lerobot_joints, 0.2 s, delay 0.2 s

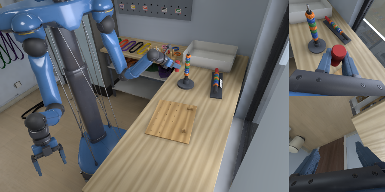R joints 23 20 110 0 -108 -23, 548 -417 241, 35 -15 -93, 3 99 -15, 94. L joints 20 8 129 -43 -97 -145, 434 507 325, 19 79 -58, 97 -23 0, 29. Torso joints 716. Base. Camera 1205 -366 1003, -62 47 -63, 64 77 -6
{"right_j1.pos": 23.4, "right_j2.pos": 20.0, "right_j3.pos": 110.2, "right_j4.pos": 0.2, "right_j5.pos": -108.0, "right_j6.pos": -23.2, "right_grip.pos": 100, "left_j1.pos": 20.2, "left_j2.pos": 8.5, "left_j3.pos": 128.8, "left_j4.pos": -43.2, "left_j5.pos": -97.0, "left_j6.pos": -145.2, "left_grip.pos": 31, "t1.pos": 715.7, "forward.pos": 0.0, "left.pos": 0.0, "turn_left.pos": 0.0}

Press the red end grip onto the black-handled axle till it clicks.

{"right_j1.pos": 23.3, "right_j2.pos": 20.0, "right_j3.pos": 110.2, "right_j4.pos": 0.1, "right_j5.pos": -108.0, "right_j6.pos": -23.2, "right_grip.pos": 100, "left_j1.pos": 36.6, "left_j2.pos": 13.0, "left_j3.pos": 131.4, "left_j4.pos": -32.5, "left_j5.pos": -96.1, "left_j6.pos": -157.7, "left_grip.pos": 0, "t1.pos": 715.7, "forward.pos": 0.0, "left.pos": -0.1, "turn_left.pos": 0.0}
